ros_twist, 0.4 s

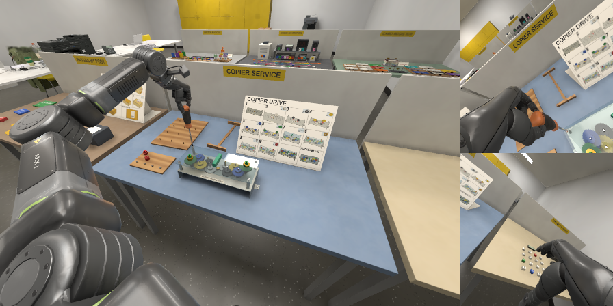R 405 -411 223, 42 2 -91, 91 5 42, 96, tips 15 -12 123, 21 106 124, 4 106 125, -13 107 122, -28 104 102. L 488 596 289, 0 0 -100, -96 -29 0, 12, tips 15 -26 124, 16 -61 125, 7 -45 62, -11 -43 56, -22 -42 51. Base. Head 37 38. Camera 79 53 592, 60 47 -64, 60 -80 -2

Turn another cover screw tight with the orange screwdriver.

right_twist: {linear: {x: 0.001, y: 0.000, z: 0.000}, angular: {x: 0.00, y: 0.00, z: 0.00}}
right_gripper: {position: 0.096}
right_thumb: {thumb_x: 0.000, thumb_y: 0.000, thumb_z: 0.000}
right_index: {index_x: 0.000, index_y: 0.000, index_z: 0.000}
right_middle: {middle_x: 0.000, middle_y: 0.000, middle_z: 0.000}
right_ring: {ring_x: 0.000, ring_y: 0.000, ring_z: 0.000}
right_little: {little_x: 0.000, little_y: 0.000, little_z: 0.000}
left_twist: {linear: {x: -0.005, y: 0.006, z: 0.000}, angular: {x: 0.01, y: 0.01, z: 1.00}}
left_gripper: {position: 0.000}
left_thumb: {thumb_x: 0.000, thumb_y: 0.000, thumb_z: 0.000}
left_index: {index_x: 0.000, index_y: 0.000, index_z: 0.000}
left_middle: {middle_x: 0.000, middle_y: 0.000, middle_z: 0.000}
left_ring: {ring_x: 0.000, ring_y: 0.000, ring_z: 0.000}
left_little: {little_x: 0.000, little_y: 0.000, little_z: 0.000}
cmd_vel: {linear: {x: 0.000, y: 0.000}, angular: {z: 0.000}}
head: {pan: 0.00, tilt: 0.00}
